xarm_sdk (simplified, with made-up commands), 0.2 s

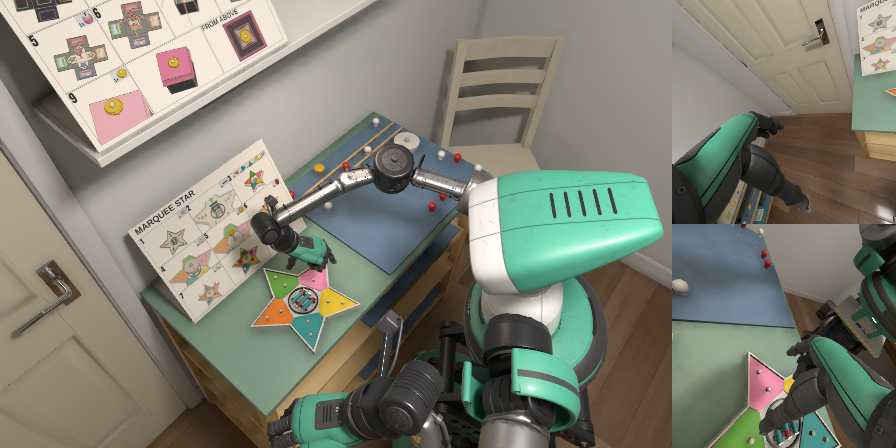R 528 -127 84, 3 -2 -100, -93 -36 -2, 72, tips 15 -12 123, 15 105 124, 6 43 74, -10 40 66, -21 39 59. L 382 371 427, 0 0 -100, -99 -16 0, 96, tips 15 12 123, 21 -106 124, 4 -106 125, -13 -107 122, -28 -104 102. Base. Camera 317 569 1158, 13 -61 -78, -98 -20 0
right.set_servo_cartesian([528.1, -126.9, 84.5, -178.9, -1.7, -69.2])
right.set_gripper_position(634)
right.move_thumb(15.1, -12.4, 122.9)
right.move_index(15.2, 105.0, 123.9)
right.move_middle(6.4, 43.5, 73.8)
right.move_ring(-10.0, 40.3, 66.1)
right.move_little(-21.0, 38.7, 59.3)
left.set_servo_cartesian([381.7, 371.0, 426.8, 179.9, -0.2, -80.6])
left.set_gripper_position(850)
left.move_thumb(15.0, 12.0, 123.1)
left.move_index(21.1, -105.7, 124.2)
left.move_middle(4.0, -106.2, 125.3)
left.move_ring(-12.5, -106.9, 121.5)
left.move_little(-28.1, -104.4, 102.2)
base.move(0.0, 0.0, 0.0)

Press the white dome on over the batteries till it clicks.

right.set_servo_cartesian([527.2, -131.1, 94.1, -178.9, -1.7, -70.7])
right.set_gripper_position(515)
right.move_thumb(15.1, -1.4, 123.9)
right.move_index(15.2, 94.0, 124.9)
right.move_middle(6.4, 43.5, 73.7)
right.move_ring(-10.0, 40.4, 66.2)
right.move_little(-20.7, 38.6, 59.2)
left.set_servo_cartesian([381.5, 370.9, 426.9, 179.9, -0.2, -80.6])
base.move(0.2, 0.0, 0.0)
